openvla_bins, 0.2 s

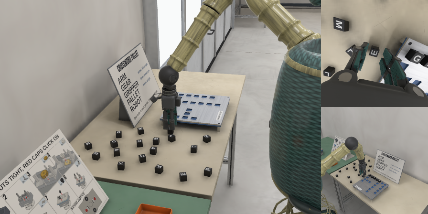R 44 74 1640, 4 90 43, 22 -43 88, 42. Base. Camera 833, -4 -90 -43

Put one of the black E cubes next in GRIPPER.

130 134 130 128 129 128 96 128 128 128
